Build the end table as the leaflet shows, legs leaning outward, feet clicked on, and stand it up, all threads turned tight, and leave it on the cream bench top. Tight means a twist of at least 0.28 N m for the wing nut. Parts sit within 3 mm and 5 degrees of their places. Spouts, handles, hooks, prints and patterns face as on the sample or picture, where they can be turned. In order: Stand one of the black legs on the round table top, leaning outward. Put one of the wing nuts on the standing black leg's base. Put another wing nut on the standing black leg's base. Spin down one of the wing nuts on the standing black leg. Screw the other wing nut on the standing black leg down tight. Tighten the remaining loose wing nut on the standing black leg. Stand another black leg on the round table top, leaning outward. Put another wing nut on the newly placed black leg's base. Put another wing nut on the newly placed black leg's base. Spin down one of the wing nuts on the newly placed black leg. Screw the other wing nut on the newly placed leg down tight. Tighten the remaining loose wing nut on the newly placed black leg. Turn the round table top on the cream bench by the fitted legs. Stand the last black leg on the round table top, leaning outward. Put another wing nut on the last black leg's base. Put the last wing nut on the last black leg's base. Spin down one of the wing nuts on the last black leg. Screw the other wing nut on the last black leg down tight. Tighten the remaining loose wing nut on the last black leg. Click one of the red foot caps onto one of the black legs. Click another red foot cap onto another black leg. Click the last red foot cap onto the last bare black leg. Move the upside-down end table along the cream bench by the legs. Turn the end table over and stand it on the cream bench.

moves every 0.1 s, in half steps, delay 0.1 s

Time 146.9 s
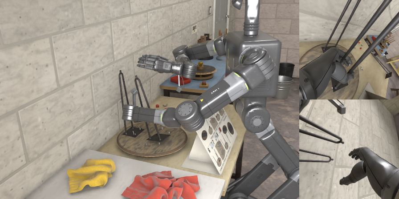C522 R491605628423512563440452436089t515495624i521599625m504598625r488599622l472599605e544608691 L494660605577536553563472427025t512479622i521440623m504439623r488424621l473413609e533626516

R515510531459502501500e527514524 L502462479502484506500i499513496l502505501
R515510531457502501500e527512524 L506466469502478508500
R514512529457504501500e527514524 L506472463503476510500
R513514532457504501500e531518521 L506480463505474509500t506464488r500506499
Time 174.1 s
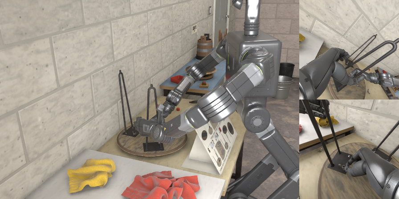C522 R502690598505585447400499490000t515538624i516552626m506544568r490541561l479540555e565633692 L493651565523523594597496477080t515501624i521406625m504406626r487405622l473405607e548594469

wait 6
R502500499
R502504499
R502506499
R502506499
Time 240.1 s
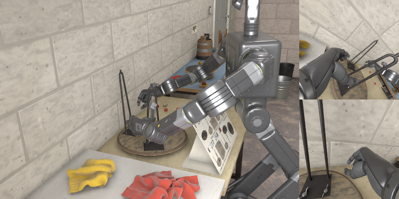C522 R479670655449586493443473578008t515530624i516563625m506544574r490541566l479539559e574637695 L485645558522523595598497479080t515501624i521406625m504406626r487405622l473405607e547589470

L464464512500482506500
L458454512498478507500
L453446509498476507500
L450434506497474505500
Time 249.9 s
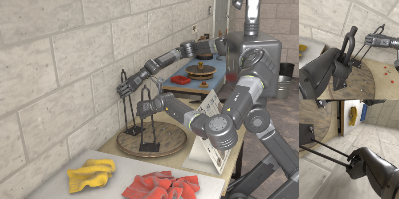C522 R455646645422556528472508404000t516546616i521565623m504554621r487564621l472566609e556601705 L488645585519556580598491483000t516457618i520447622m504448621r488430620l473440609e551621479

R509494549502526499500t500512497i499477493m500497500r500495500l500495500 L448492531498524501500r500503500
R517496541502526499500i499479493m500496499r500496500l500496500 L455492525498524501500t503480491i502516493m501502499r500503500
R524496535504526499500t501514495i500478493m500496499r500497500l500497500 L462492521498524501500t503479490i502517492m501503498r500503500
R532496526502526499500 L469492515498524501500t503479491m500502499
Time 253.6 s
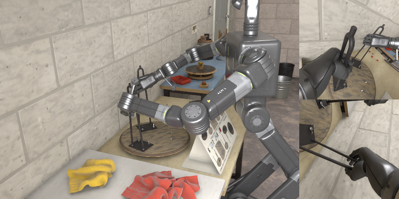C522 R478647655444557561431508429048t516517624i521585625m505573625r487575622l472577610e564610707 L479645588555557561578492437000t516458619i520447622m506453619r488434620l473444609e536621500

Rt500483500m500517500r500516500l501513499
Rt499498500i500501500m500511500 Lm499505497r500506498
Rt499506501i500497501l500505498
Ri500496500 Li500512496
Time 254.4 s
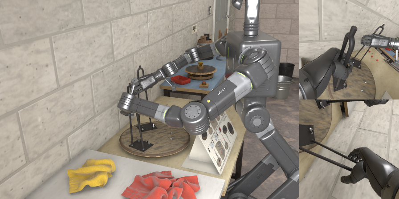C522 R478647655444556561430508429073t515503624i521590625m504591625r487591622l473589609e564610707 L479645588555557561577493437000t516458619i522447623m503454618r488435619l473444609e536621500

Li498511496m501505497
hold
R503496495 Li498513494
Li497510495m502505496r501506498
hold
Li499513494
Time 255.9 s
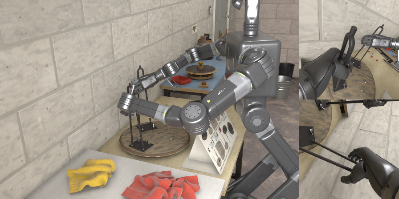C522 R480645653444556561430508429073t515503624i521590625m504591625r487591622l473589609e564610707 L479645588555557561577493437000t516458620i521448623m504454617r488435618l473444609e536621500

R538462458
R538462456 Lt500483494i499512495m501505497
R533466462
R524474473 Lt500483493i499509496m500504497
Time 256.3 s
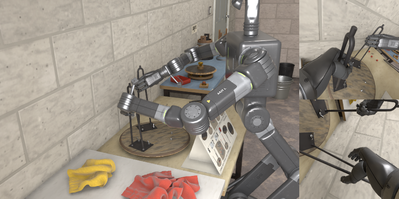C522 R488638646444556561430508429073t515503624i521590625m504591625r487591622l473589609e560610705 L479645588555557561577492437000t516459620i521448623m506455617r488435618l473444609e536621500

Lm499502499
R504494493 Li499511496
Li499516493m500503498
Li500514494
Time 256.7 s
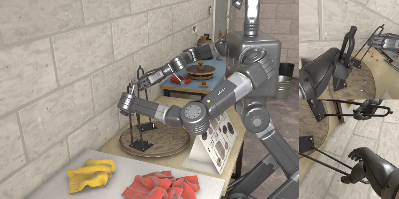C522 R489637644444556561430508429073t515503624i521590625m504591625r487591622l473589609e559610704 L479645588555557561577492437000t516458619i522448623m504455617r488435618l473444609e536621500

Li498510496m501504498
Li496510496m501505498
R503498495 Li497509497m501504498
R502498491 Li499509496m499501499
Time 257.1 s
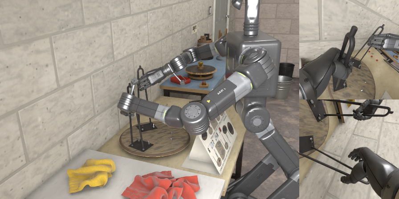C522 R489637644444556561430508429073t515503624i521590625m504591625r487591622l473589609e559610704 L479645588555557561577492437000t517459620i521448623m506455617r488435618l473444609e536621500

Lt498483493i499511495m498496503r500503499
hold
Li499513494m499499502r500504499
Li499512495m500502500
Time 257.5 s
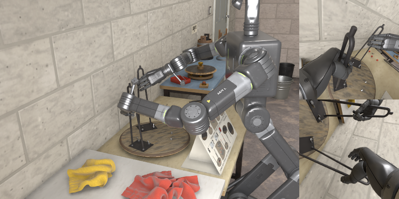C522 R489637643444556561430508429073t515503624i521590625m504591625r487591622l473589609e559611704 L479645588555557561577492437000t515458619i520448622m504453619r488434618l473444609e536621500

hold
Re504508499
R501496496e511532493 Li500511496m500503498
Re519554485
Re523566479
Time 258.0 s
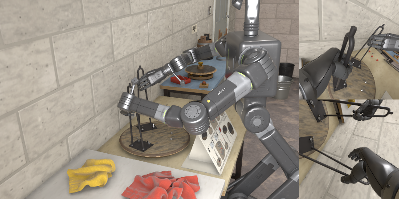C522 R489637643445556561430508429073t515503624i521590625m504591625r487591622l473589609e560616702 L479645588555557561577492437000t515458619i520447623m504454619r488435618l473444609e536621500

Re524568475
Re527572470 Lt500484494i499513495m501503498
Re527572463
Re528572457 Li500510497m500504498
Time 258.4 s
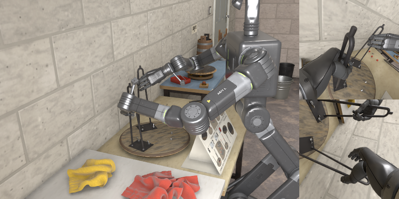C522 R489637643444556561430508429073t515503624i521590625m504591625r487591622l473589609e565629696 L479645588555557561577492437000t516458620i520447623m505454618r488435618l473444609e536620500

Re529570453
Re525558456
R503498497 Li499512495m501504497
hold
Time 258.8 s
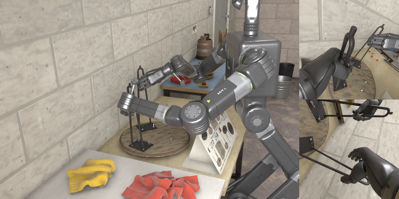C522 R489637643444556561430508429073t515503624i521590625m504591625r487591622l473589609e569640688 L479645588555557561577492437000t516458620i521447624m504454618r488435618l473444609e536621500

Li499510496m501505497
hold
hold
L501498498500500500500i498512495m501505497
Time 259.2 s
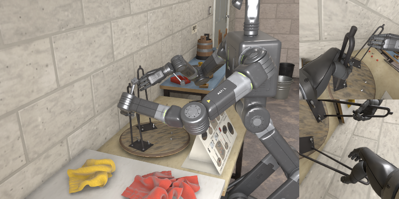C522 R489637643444556561430508429073t515503624i521590625m504591625r487591622l473589609e569640689 L479645588555557561577492437000t516458620i522447623m504455617r488435618l473444609e536620500

hold
Li499514494m501506496
hold
L502498499500500500500i500512495m501506496r500504499
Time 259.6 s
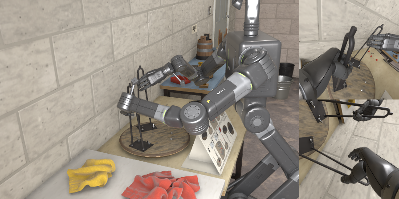C522 R489637643444556561430508429073t515503624i521590625m504591625r487591622l473589609e569640689 L479645588556557561577492436000t516459620i521448623m505456617r488435618l473444609e536621500

R502498499 Li499510496
Li498512494
hold
hold
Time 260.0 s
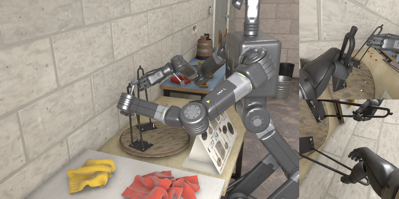C522 R489637643444556561430508429073t515503624i521590625m504591625r487591622l473589609e570639689 L479645588556556561576493436000t516459620i519449622m505456617r488436618l473444609e535621501

R517510502489506497500t500495500i500506500m500506500r500506500l499507497 L500502492498496501500t500491497i501507498m500503498r500502500
R532522504476514494500t500493500i500507500m500507500r500507500l499509496 L498506486496492499500t500501500i502500500m500499500r500499500
R550538507462522492500i500506500l499507497 L498506484t500501500i502499500l500499500
R558546509456526489500l499506497 L498506486498494499500t499501500i501499500m499498500r500498500l500498500
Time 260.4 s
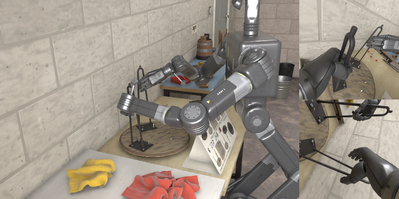C522 R494641644451566557425501434086t515497624i521597625m504597625r487597622l473594607e575642689 L479645588555557561577492437000t516461620i520446623m505455617r488434619l473444609e536621500

R565554511449530489500 Lt499501500i500499500m500498500r500498500l500497500
R568556514447532488500 Lt499501500i500499500m500497501r500498500l500496500
R568558521447534488500 Lt499511502i500490501m499485504r500491501l501491500
R567558525449536489500 Lt499522503i500480501m499477506r500486503l500486501
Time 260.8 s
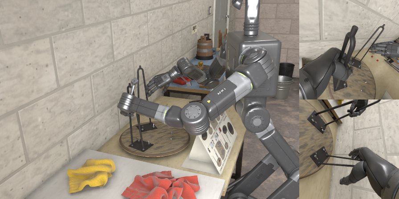C522 R507653647467586539413488452087t515496624i521598625m504597625r487598622l473595607e592648690 L479645588555557561578492438006t516465621i521440624m504448619r488429619l473438609e536621500

R567560533450540491500 Lt499530503i500472501m500463506r499478502l499480500
R567560540452542492500 Lt500523502i500471499r499476500l497478500
R566562550452544492500 Lt500515500i500484500m500482501r499478499l499479498
R562564560455548494500 Lt500505500i500496500r500493500l500477495
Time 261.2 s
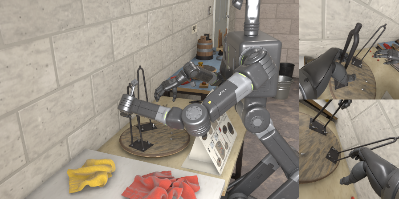C522 R520665652479597516403482482087t515496624i521598625m504597625r487598622l473595607e615648690 L479646585554557562579491439071t515495624i521407624m504412625r487399621l470422612e537621498

R557566574459552493500 L496496507i500502501r500503500l503482495
R555566580463554494500 Lr500507500
R553560587469556494500 Lr500506500l501501501
R552554591474558495500 Lr500504500l500503501
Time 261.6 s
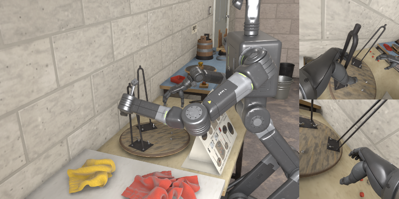C522 R530676665485599498402485516087t515496624i521598625m504597625r487598622l473595607e637646684 L478646587554557562579492439073t515497624i520409625m504410625r487403621l473405607e536621499

R555546593480560495500 Lr500504500
R563540593482562495500 L499498498r500504500
R573528586485562492500 L490492494
R582518579485562490500 L478486489l500501501
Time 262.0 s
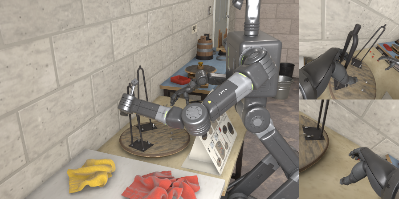C522 R541685682485598489417494555087t515496624i521598625m504597625r487598622l473595607e648646673 L479646586554557562579492439073t515497624i520409625m504410625r487408621l472407608e536621499

R590508571487562489500 L467474478
R595498565491562488500 L461466465l500499500
R601490557492560488500e536490451 L455456442l500499500
R603484551494558487500e542472478 L455458421
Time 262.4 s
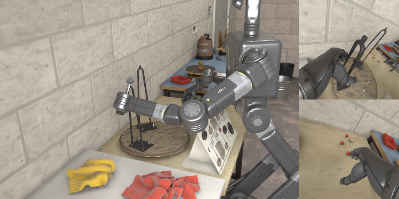C522 R561686697487598486450506586087t515496624i521598625m504597625r487598622l473595607e656644662 L471639580554557562579492439073t515497624i520409625m504410625r487409621l472407608e533616501

R605476544494554487500e544466486 L467468403
R607470541496552486500e538470481 L481484400
R608470539496552485500e531480471 L491494407
R608468537496552485500e524482473 L496498424
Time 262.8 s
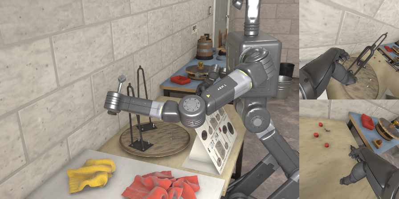C522 R579682705489599487480511597087t515496624i521598625m504597625r487598622l473595607e664638658 L467635564554557562579492439073t515497624i520409625m504410625r487409621l472407608e533612496

R607468535496552485500e521482478 L498498455
R608470537496550485500
R608470539496552485500 L498500499
R604476538496550486500 L498500501
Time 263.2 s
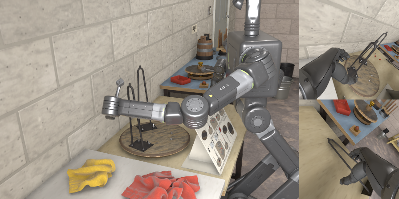C522 R603675713495599486519514597087t515496624i521598625m504597625r487598622l473595607e667635654 L467635556554557562579492439073t515497624i520409625m504410625r487409621l472407608e534611494

R588500526497542488500
R564528514495530491500e504498484
R534544503498518494500
R512542499
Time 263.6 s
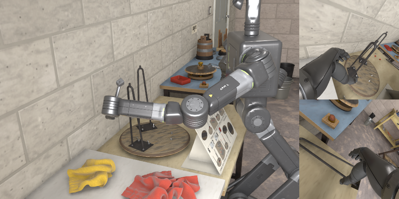C522 R617679717497599485541515590087t515496624i521598625m504597625r487598622l473595607e668635651 L467635556554557562579492439073t515497624i520409625m504410625r487409621l472407608e534611494

R499526498
R498510499
hold
hold
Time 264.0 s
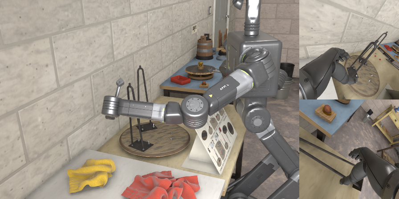C522 R617682716497599485542514590087t515496624i521598625m504597625r487598622l473595607e668636649 L467635556554557562579492439073t515497624i520409625m504410625r487409621l472407608e534611494

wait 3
R498498501 L498500499
R495500504 L496502499
hold
R497500503
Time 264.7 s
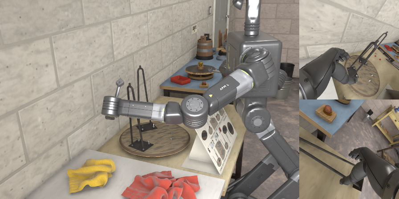C522 R616682717497599486542514590087t515496624i521598625m504597625r487598622l473595607e667636650 L466636556554557562579492439073t515497624i520409625m504410625r487409621l472407608e534611495

hold
hold
R500500500
R499512498
R498528494
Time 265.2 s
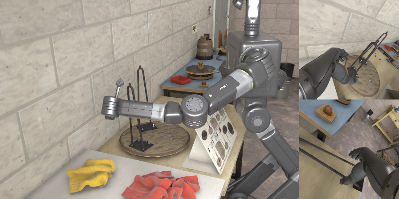C522 R616684717497599486541514590087t515496624i521598625m504597625r487598622l473595607e667636649 L466636556554557562579492439073t515497624i520409625m504410625r487409621l472407608e534611495

R498544492
R497552490
R498550492e492510488
R498546492t500503500i500497500m500497500r500497500l500496502e493508491
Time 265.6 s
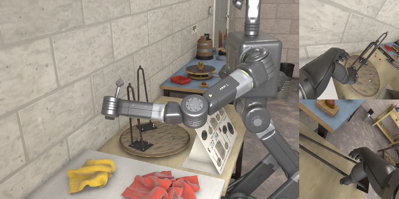C522 R616693715498599485542514590087t515496624i521598625m504597625r487598622l473595607e666638646 L466636556554557562579492439073t515497624i520409625m504410625r487409621l472407608e534611495

R498536494t500508500i500491500m500492500r500492500l500491502
R498526494t500512500i500488500m500488500r500488500l500491502 L498498499
R498516494t499511500i500488500m500488500r500488500l499502499
Rt499511500i500488500m500488500r500488500l499505499
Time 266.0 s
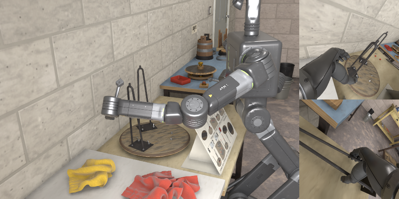C522 R616698714498599485541514590060t515509625i521583625m504584625r487584622l473592608e665639645 L466635556554557562579492439073t515497624i520409625m504410625r487409621l472407608e534611495

Rt500510500i500488500m500488500r500488500
Rt500497500i500488500m500488500r500488500
Ri500501500m500488500r500488500l500501499
Ri500502500m500488500r500488500
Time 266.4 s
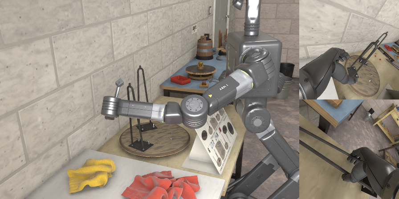C522 R616698714498599485542514590050t515507625i521577626m504568626r487569622l472595607e665639645 L466635556554557562579492439073t515497624i520409625m504410625r487409621l472407608e534611495

Ri500499500m500491500l500497501
Rt501517499i500489499m500499499r500497499l500491503
Rt502535494i499481496m500498497r500501499l500491503
R498498501499500498500t503546488i499478493m500495496l501494502
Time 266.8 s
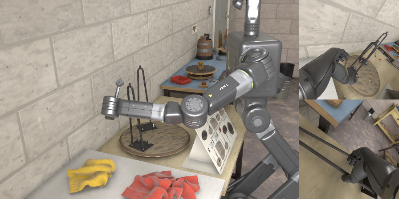C522 R616698714497599485541515590039t516513624i521571625m504562623r487568622l472589609e665639645 L466635556554557562579492439073t515497624i520409625m504410625r487409621l472407608e534611495

Rt503541489i499479494r501492498l501496501
R498496501t502537491m500497499r501491497l501494501
R498490501m500499499
R498482501m500499500l500495501
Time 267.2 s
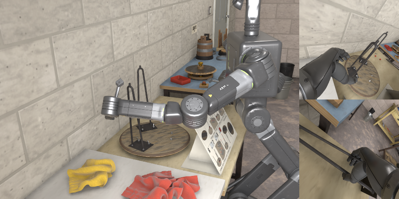C522 R616698714498599484541515590036t517514623i520570624m504560622r487565620l472587609e665639645 L466635556554557562579492439073t515497624i520409625m504409625r487409621l472407608e534611495

R498470501t501538490r501495500
R498458501 L499500498
R498444499
R500430500
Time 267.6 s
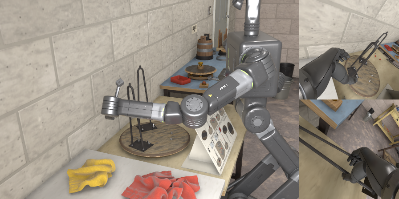C522 R616691714498599485542515590036t517515623i520571624m504560622r488564621l472587609e666639646 L466635556554557562579492439073t515497624i520409625m504410625r487409621l472407608e534611495

R500432500t499538490r500498499
R500444500e511484511
R498466499e508490506
Rt499537490r500496499e505494503
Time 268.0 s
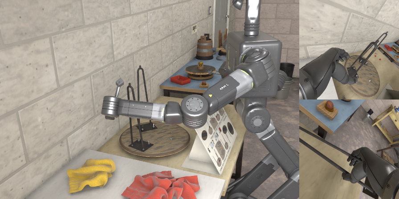C522 R616683714499599485542514590036t517515623i520571624m504560622r488564620l472587609e667636648 L466635556554557562579492439073t515497624i520409625m504410625r487409621l472407608e534611495

R498490499
hold
hold
R485488492501498510500 L522498504
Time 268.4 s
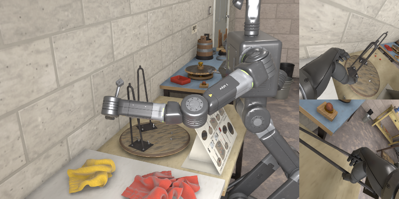C522 R616683714499599485542515590036t517515623i520571624m504560622r487563620l472587609e667636648 L466635556554557562579492439073t515497624i520409625m504410625r487409621l472407608e534611495

R469486484499496519500t498537490r500497500 L548498510
R451480474498492530500 L579498516
R442478468499490534500e503500472 L595496520501500498500e562522431
R434478464498490538500t498537490i501479495r501498500l500497501e516484481 L607494527503502497500e564516433
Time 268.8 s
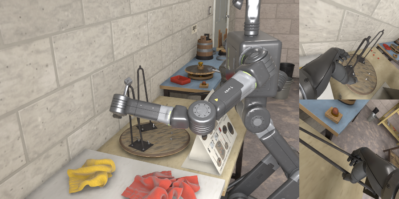C522 R606681710481597483533523591036t516515623i520571624m504560622r487564621l472588609e667637644 L481635560554557562579491439073t515497624i520409625m504409625r487409621l472407608e542615484

R430478463497488540500e521476486 L610494532e562510439
R428478464497488542500e525468493 L613494542504502499500e559508449
R428480464497488542500e522472490 L609492549t500501500m500499500r500499500l500499500
R428480464495488543500e519476493 L603492559503502497500
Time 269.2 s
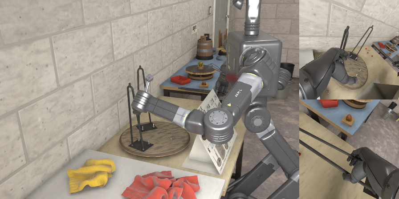C522 R592678702458588478519532593036t515515623i521571624m504560622r488565621l472589609e671632643 L503634568555555563578492438073t515497624i520409625m504409625r487409621l472407608e554617474

R428480464495486543500e515480494 L592492570503502497500
R430480465495486543500e516480498 L571494586503502497500
R430480465495488543500e512484499 L551492602503502497500
R432480465495486541500i500480496r500496499l500496501e506492498 L525492613
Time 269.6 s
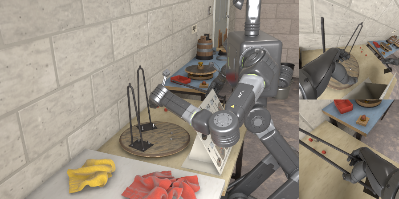C522 R578675695439573470501539592036t515515623i521571624m504560622r488565621l472589608e673630642 L516632585557553563577492437074t515498624i520409625m504409625r487408621l472408608e553619475

R432480465495486541500e501498496 L503492617504500499500
R435480466495484541500e499500502 L485494618504500499500
R437480467493484541500e501498512 L474494617
R442480468492482539500e504494528 L467494615502500499500
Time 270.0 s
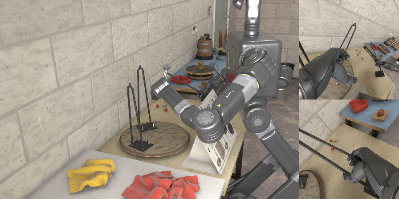C522 R565671689426553460481541589036t514515623i521572624m504560622r487565621l472590608e673630643 L514631608558551564577492436074t515498624i520409625m504409625r487408621l472408608e542622491

R445480467492482539500e505488542 L463494614502500499500
R450480468492480538500 L457494609
R454478469489480536500t502536491r500495499 L456494603502500499500
R457478470489478534500e496484578 L460496590
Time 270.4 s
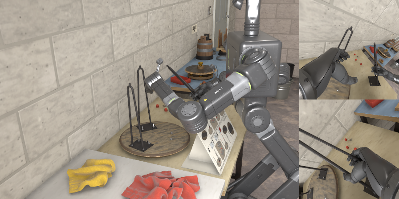C522 R557668683421534448462539584036t513515623i521572624m504560622r487565621l472590608e673627654 L507630627558550564576492436074t515498624i520409625m504409625r487408621l472408608e532622511

R458482468491478534500e483512544 L468496571502500499500
R455484465493476533500e465548501 L480498541
R452484459493476533500t503536491r501497499e450572470
R446484453493474535500e438580463
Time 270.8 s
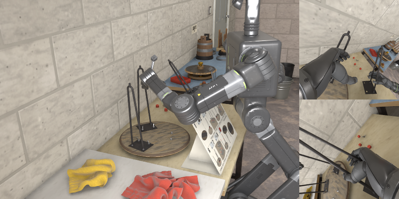C522 R549665677425514435442534574035t513515623i522572624m504559622r487564621l471590608e668634656 L503630637559550564576493436074t515498624i520409625m504409625r487408621l472408608e529621522

R440488448493474535500e435572481
R436490447494474537500t504536491m501500500r500496499e435560503
R433492446495476535500e433550520
R431494446497478534500m500499499r500497500e430548523
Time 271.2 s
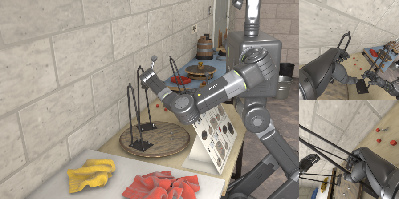C522 R537664666436494423424521562032t513517623i522569624m505559622r487562620l471589608e655647655 L503630637558550564576493436074t515498624i520409625m504409625r487408621l472408608e530621522

R428494441497476534500i499483496r500500501e419550514
R427496437497476536500t505534491i499484496r500502501e407554501
R427496437499476534500
R433498444500480529500
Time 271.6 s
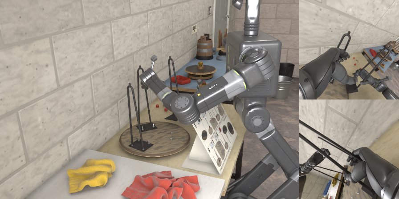C522 R522663653454477414412501547031t513518623i521568623m504559621r487565621l471589609e638657655 L503630637559550564576493436074t515498624i520409625m504409625r487408621l472408608e530621522

R444496453501484525500t506533491i500486497r500497500
R459496464501488518500
R472494474502492514500i500486498r500499500
R486494485t506533492i499486498r500501500
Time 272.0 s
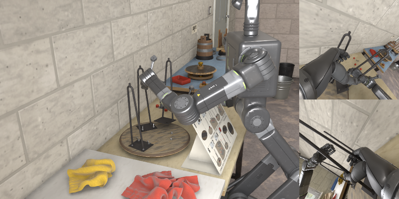C522 R515663647464471411409490540031t514518623i521569623m504559621r487564621l472588609e624662653 L503630637559550564576493436074t515498624i520409625m504409625r487408621l472408608e529621522

R493494491501498502500
R501494496
Ri500483496r500498499l501498500
hold
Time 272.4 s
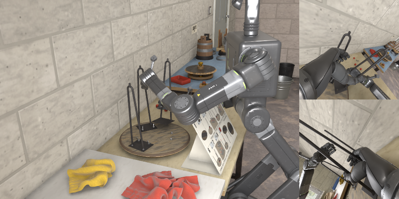C522 R514663647464471411409491540031t514518623i521569623m504559621r487564621l472588609e623662653 L503630637559550564576493436074t515498624i520409625m504409625r487408621l472408608e529621522

hold
Ri500485497r500497500l501497501
hold
R503494497t507533491r500499500 L503496497
